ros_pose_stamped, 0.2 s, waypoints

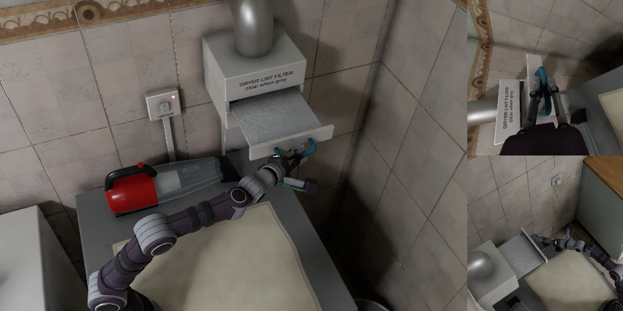R 441 128 326, 78 51 -35, 2 -59 -81, 9. Camera 106 -420 1044, 21 62 -75, 94 -33 -1
pose: {position: {x: 0.4406, y: 0.1282, z: 0.3261}, orientation: {x: -0.800, y: 0.191, z: -0.390, w: 0.413}}
gripper: {position: 0.0092}

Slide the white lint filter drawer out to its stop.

pose: {position: {x: 0.4403, y: 0.1254, z: 0.3261}, orientation: {x: -0.799, y: 0.195, z: -0.392, w: 0.412}}
gripper: {position: 0.0294}
